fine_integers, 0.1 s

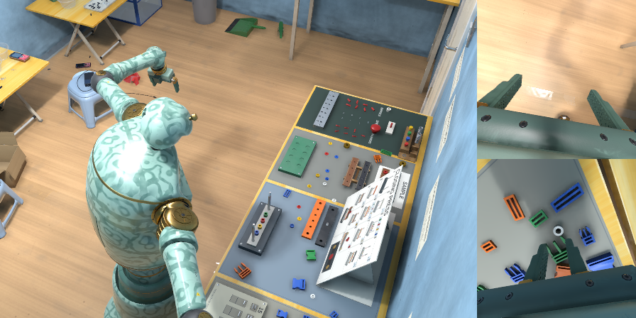R 218 -772 61, 0 0 -100, -90 -44 -1, 30. L 290 734 98, 17 19 -97, 73 -68 0, 110. Base. Camera -25 -1032 1479, 25 64 -73, 93 -35 1
21762,-77239,6115,-26642,16547,-31,2992,28990,73379,9796,-27651,-11988,-3584,11000,0,0,0

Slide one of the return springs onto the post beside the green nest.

21549,-78292,5363,-26574,16860,7,2992,29012,73404,9775,-27648,-11987,-3588,11000,3,10,1
